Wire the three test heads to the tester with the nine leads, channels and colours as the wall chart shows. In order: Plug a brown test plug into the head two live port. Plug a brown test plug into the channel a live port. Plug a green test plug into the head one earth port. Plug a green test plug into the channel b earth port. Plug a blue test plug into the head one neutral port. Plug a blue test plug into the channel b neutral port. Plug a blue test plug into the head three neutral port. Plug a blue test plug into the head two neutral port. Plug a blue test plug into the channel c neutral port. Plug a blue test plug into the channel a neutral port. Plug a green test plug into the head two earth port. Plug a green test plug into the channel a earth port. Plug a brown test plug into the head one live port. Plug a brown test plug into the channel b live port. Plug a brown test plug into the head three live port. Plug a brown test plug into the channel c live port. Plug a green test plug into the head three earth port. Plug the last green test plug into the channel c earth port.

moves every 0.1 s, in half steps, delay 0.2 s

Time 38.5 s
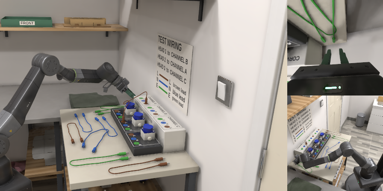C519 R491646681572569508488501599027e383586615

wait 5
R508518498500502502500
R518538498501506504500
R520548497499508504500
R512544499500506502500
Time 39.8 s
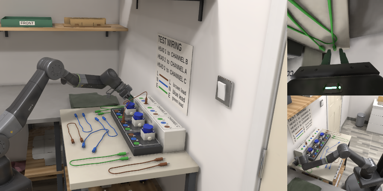C519 R495657681570571505493500600027e388592619

R500498498
hold
hold
hold
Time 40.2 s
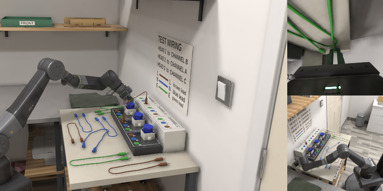C519 R495659681570571504493500600012e389593619

hold
hold
R491480498502498500500
R483460498503498497500
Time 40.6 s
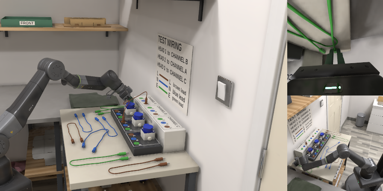C519 R495659681570571504493500600012e389593619

R470436495505498497500
R461424493505496497500
R450418490505494497500
R442420490503494497500
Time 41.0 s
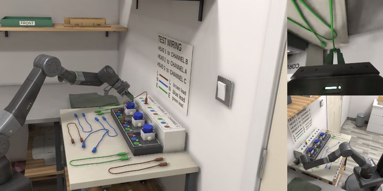C519 R491649680572569508492497600012e385588616

R437422489503494497500
R437426487505494497500
R434426486505492497500
R432426484505492497500
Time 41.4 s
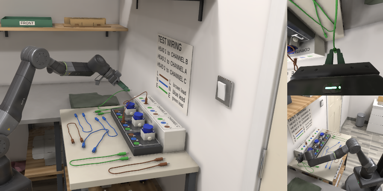C519 R478632678573567513487494599012e374577607

R432428484505492497500
R432430482505492497500
R431430480507492496500
R433430480509492496500
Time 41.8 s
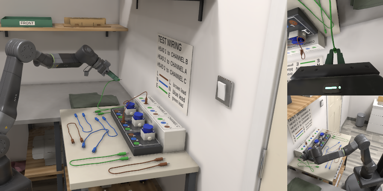C519 R464616675574564521481491598012e363567596

R432430478509492496500
R432430478509492496500
R432430476509490496500
R432432474509490496500
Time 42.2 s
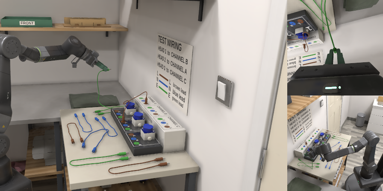C519 R449601671575560529474485595012e352560583

R432432474511490495500
R435432471513490495500
R436430469513490495500
R438430468513490495500
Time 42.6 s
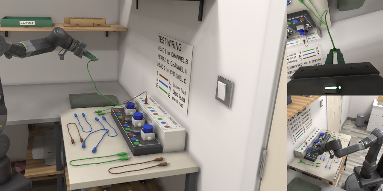C519 R434587666574554540466479592012e342557568

R440430466513490495500
R441430461515490494500
R446428458517492494500
R452428457516494496500
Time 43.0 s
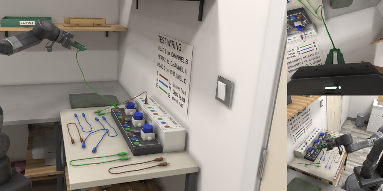C519 R420571658573546550459472586012e335556552

R465428453507504502500
R479430450500516508500
R494444458500518508500
R505462470501514504500
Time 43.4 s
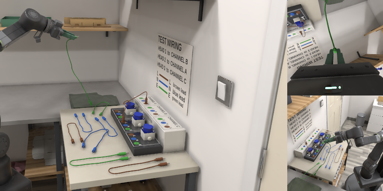C519 R411556648574541554458465584012e331558538

R506480484
hold
hold
hold
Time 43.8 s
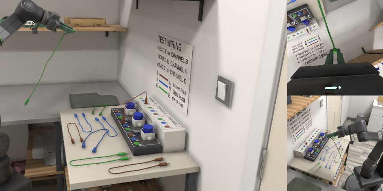C519 R411548643576543548466464587012e332558538

hold
R502500500
R502500501
R502502501
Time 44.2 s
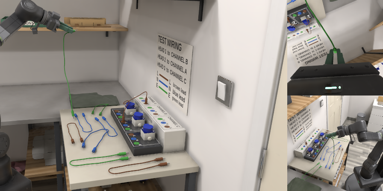C519 R411549643577543548466464587012e332558538

hold
hold
R500498500
hold
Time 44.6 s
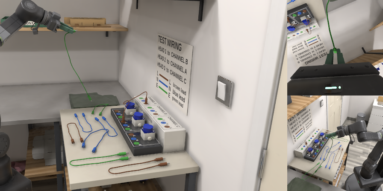C519 R411549643577543548466464587012e332558538

hold
hold
hold
hold
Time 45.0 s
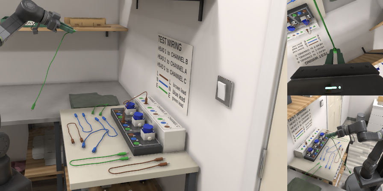C519 R411549643577543548466464587012e332558539

hold
hold
hold
hold
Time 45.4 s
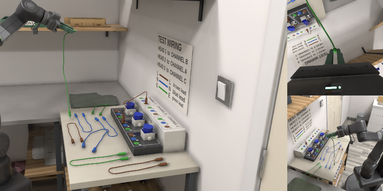C519 R411549643577543548466464587012e332558539

hold
hold
hold
hold
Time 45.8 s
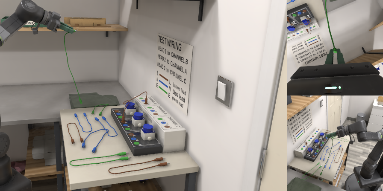C519 R411549643577543548466464587012e332558539

hold
hold
hold
hold
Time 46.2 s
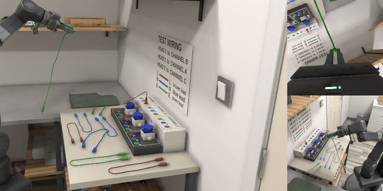C519 R411549643577543548466464587012e332558539

hold
hold
hold
hold
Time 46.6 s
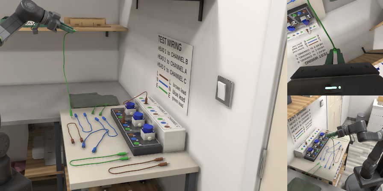C519 R411549643577543548466464587012e332558539

hold
hold
hold
hold
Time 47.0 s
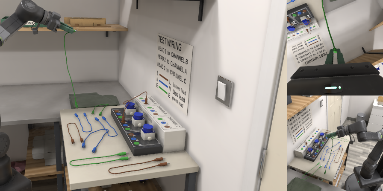C519 R411549643577543548466464587012e332558539

hold
hold
hold
hold
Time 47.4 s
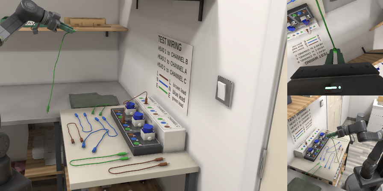C519 R411549643577543548466464587012e332558539

hold
hold
hold
hold
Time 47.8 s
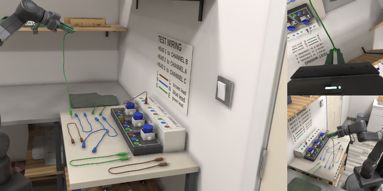C519 R411549643577543548466464587012e332558539

hold
hold
hold
hold
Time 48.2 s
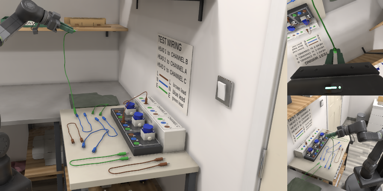C519 R411549643577543548466464587012e332558539

hold
hold
hold
hold
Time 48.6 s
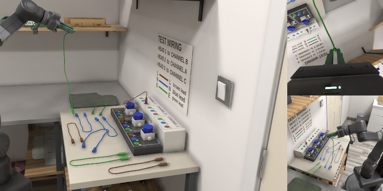C519 R411549643577543548466464587012e332558539

hold
hold
hold
hold
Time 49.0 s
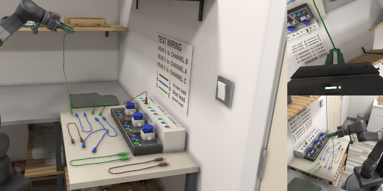C519 R411549643577543548466464587012e332558539

hold
hold
hold
hold
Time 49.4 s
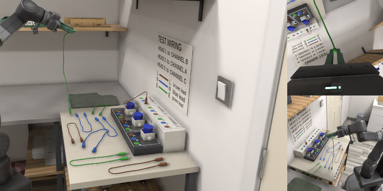C519 R411549643577543548466464587012e332558539

hold
hold
hold
hold
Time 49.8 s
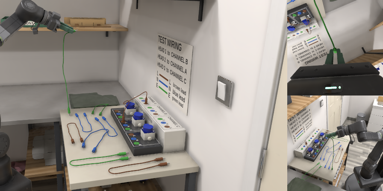C519 R411549643577543548466464587012e332558539

hold
hold
hold
hold
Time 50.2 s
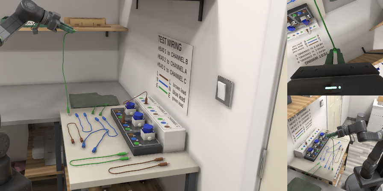C519 R411549643577543548466464587012e332558539

hold
hold
hold
hold
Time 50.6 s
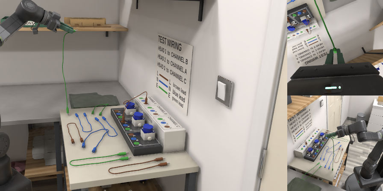C519 R411549643577543548466464587012e332558539

hold
hold
hold
hold
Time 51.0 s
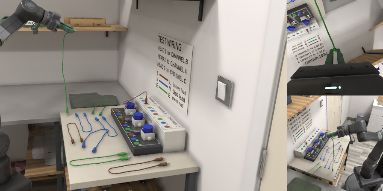C519 R411549643577543548466464587012e332558539

hold
hold
hold
hold
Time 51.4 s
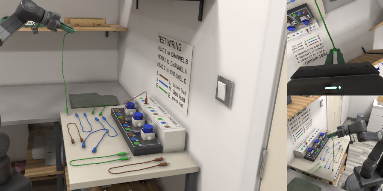C519 R411549643577543548466464587012e332558539

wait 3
R501500498
R509500487500504502500
R518498473500510502500
R531496451499518504500
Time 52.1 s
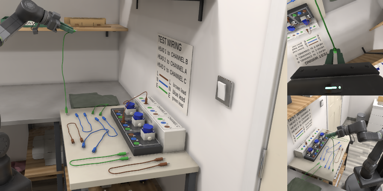C519 R412549643577543548466464587012e332558538

R542494430497524505500
R551494417497528505500
R556496412497532505500
R559496409499532502500
